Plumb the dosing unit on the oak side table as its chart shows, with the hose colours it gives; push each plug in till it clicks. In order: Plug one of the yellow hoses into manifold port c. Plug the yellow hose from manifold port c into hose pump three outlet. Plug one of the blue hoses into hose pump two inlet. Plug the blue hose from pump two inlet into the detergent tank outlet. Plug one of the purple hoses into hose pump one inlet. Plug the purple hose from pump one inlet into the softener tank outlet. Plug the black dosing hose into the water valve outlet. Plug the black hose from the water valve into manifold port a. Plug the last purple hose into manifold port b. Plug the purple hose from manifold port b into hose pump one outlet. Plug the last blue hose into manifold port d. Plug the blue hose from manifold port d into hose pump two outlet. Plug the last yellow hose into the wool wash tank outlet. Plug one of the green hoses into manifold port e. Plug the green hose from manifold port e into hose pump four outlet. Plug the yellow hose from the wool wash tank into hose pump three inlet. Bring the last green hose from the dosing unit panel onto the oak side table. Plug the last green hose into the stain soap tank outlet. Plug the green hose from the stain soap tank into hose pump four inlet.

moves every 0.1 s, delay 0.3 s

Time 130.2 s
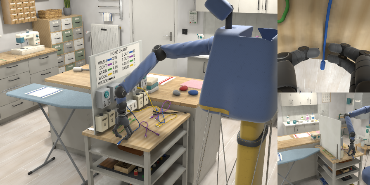C518 R463774825499600501589501454010t500484655i515516657m485516657e537627877

hold
Rt500498501
Rt500506500i500496501m500496501
hold
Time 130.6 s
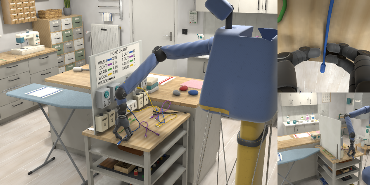C518 R463775825498600501589502454015t500480658i515518659m485518659e537628876

hold
Rt500504500i500495500m500495500
Ri500495500m500495500
Rt500503500
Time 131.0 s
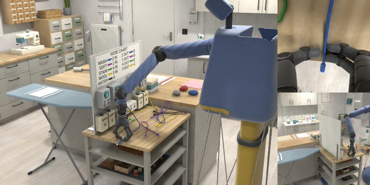C518 R463775825498600501589502454008t500485658i515515660m485515660e537628876

Rt500503500i500495500m500495500
Rt500504500i500495500m500495500
Rt500499500i500495500m500495500
Ri500494499m500494499
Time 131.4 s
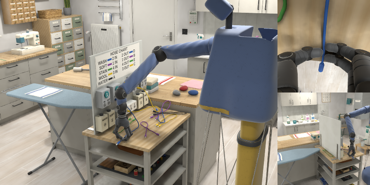C518 R463775825499600501589502454002t500487659i515512660m485512660e537628876

Ri500494499m500494499
Ri500494499m500494499
Ri500497499m500497499
Rt500504498i500498498m500498498
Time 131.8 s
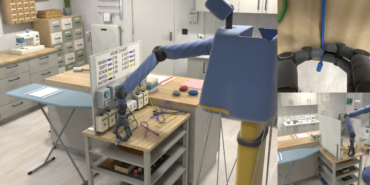C518 R463775825499600501589502454001t500485659i515509661m485509661e537628876

Rt500506497i500496497m500496497
Rt500507497
hold
hold
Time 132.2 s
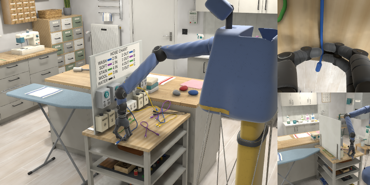C518 R463775825498600501589502454001t500484659i515507661m485508661e537628876

hold
hold
hold
hold
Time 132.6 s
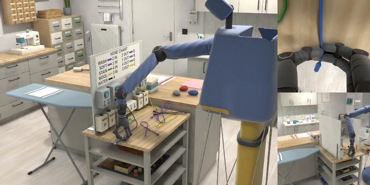C518 R463775825498600501589502454000t500486659i515508660m485508660e537628876

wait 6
R501493499
R502486500e499490502
R505484503500497500500
R510487506500494500500
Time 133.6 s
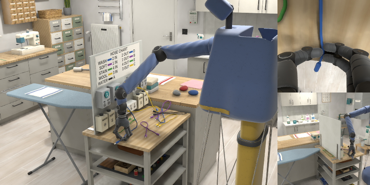C518 R463774825499600501589502454000t500486659i515508660m485508660e537627877

R515492509500491500500
R517496510500490500500
R518498510500490500500
R518499510500490500500
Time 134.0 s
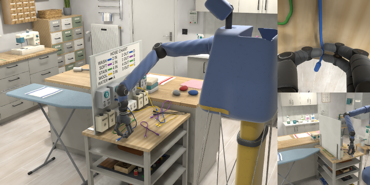C518 R467769828498600501592502461000t500486659i515508660m485508660e539621882

R518500510500490499500
R517499511500490499500
R517498510500489500500e511501515
R517499510500489500500e516507519
